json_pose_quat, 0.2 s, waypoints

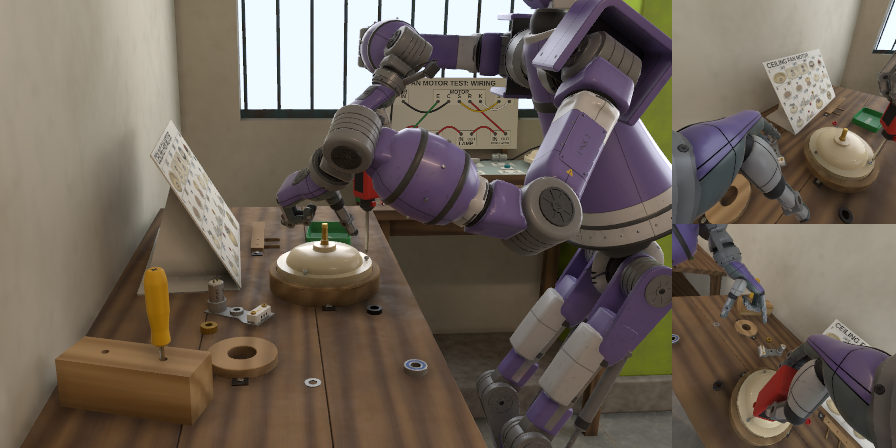R 418 51 248, -4 7 -100, 93 38 -1, 36, tips 17 13 124, 25 63 126, 8 66 125, -10 43 55. L 517 254 188, -24 -44 -87, -87 48 0, 72, tips 15 12 123, 15 -106 124, 6 -43 74, -10 -40 66. Base. Camera 574 1307 509, -8 -95 -29, -100 8 1
{"right": {"position": [0.418, 0.051, 0.248], "rotation": [0.035, -0.558, -0.829, -0.020], "gripper": 0.036, "thumb": [0.017, 0.013, 0.124], "index": [0.025, 0.063, 0.126], "middle": [0.008, 0.066, 0.125], "ring": [-0.010, 0.043, 0.055]}, "left": {"position": [0.517, 0.254, 0.188], "rotation": [0.222, 0.491, -0.832, 0.130], "gripper": 0.072, "thumb": [0.015, 0.012, 0.123], "index": [0.015, -0.106, 0.124], "middle": [0.006, -0.043, 0.074], "ring": [-0.010, -0.040, 0.066]}, "base": [0.000, 0.000, 0.000]}

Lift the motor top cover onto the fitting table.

{"right": {"position": [0.416, 0.021, 0.261], "rotation": [0.031, -0.561, -0.827, -0.019], "gripper": 0.021, "thumb": [0.021, 0.057, 0.110], "index": [0.021, 0.042, 0.117], "middle": [0.006, 0.048, 0.116]}, "left": {"position": [0.514, 0.230, 0.183], "rotation": [0.204, 0.500, -0.832, 0.123], "gripper": 0.055, "thumb": [0.015, -0.003, 0.125], "index": [0.015, -0.095, 0.126], "ring": [-0.010, -0.041, 0.065]}}
